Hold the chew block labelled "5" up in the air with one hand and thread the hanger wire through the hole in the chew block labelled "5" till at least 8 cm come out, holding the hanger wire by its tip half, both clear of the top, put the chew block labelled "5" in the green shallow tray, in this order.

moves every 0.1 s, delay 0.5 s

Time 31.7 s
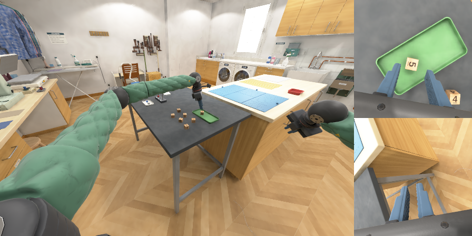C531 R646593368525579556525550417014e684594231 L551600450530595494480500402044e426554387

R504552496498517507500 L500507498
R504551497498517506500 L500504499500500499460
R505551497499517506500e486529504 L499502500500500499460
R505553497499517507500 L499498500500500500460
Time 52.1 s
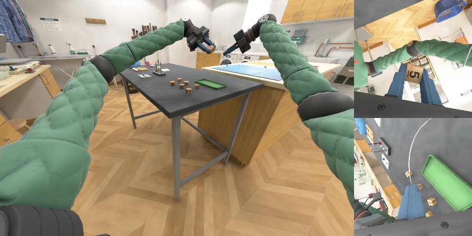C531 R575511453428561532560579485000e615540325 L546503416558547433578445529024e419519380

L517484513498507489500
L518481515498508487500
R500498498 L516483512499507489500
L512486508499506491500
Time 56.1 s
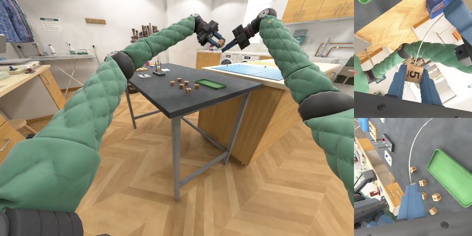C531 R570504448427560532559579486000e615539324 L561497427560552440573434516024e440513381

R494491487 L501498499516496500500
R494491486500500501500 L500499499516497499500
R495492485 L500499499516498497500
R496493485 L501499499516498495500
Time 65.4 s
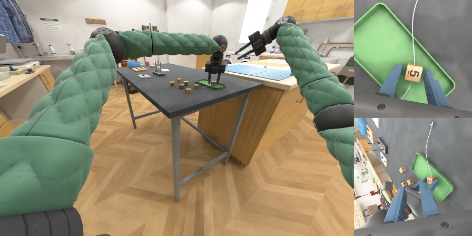C531 R591512444426559533558580486024e627547319 L562549439512595528592500462040e438496374

R500499499 L486465486512502490500e470497491
L490473490509501493500
L495485494505501496500
R501499498 L498494497502500498500
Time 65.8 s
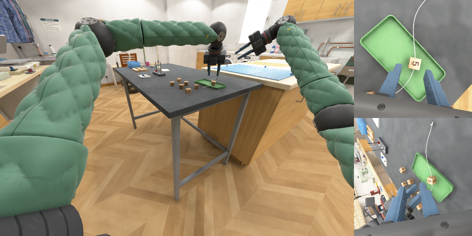C531 R591512444426559533558580486024e627547319 L557533435522589540591495460040e423490369

hold
hold
R500498498
hold
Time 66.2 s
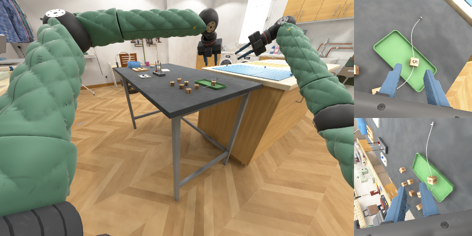C531 R591512444426559533558580486024e627547319 L552520431534577553590490457040e412488365

hold
hold
hold
hold
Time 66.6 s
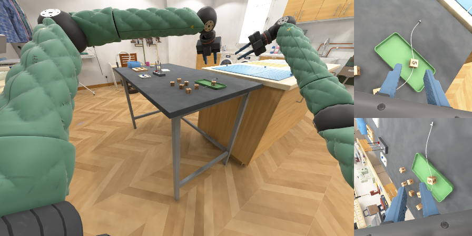C531 R591512444426559532558580486024e627547319 L551519431535577554589489457040e411488365

hold
hold
hold
hold
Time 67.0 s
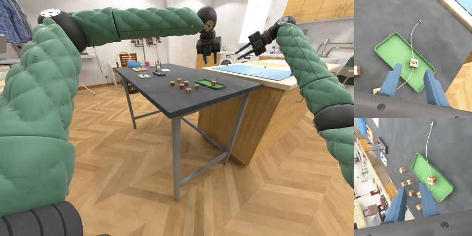C531 R591512444426559533558580486024e627547319 L551519431535577554589489457040e411488365

hold
hold
hold
hold
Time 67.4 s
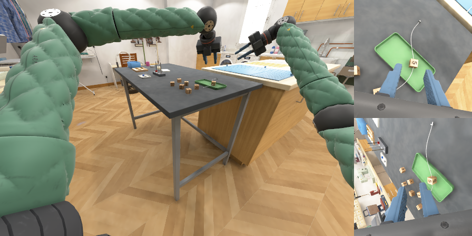C531 R591512444426559532558580486024e627547319 L551519431535577554589489457040e411488365

done
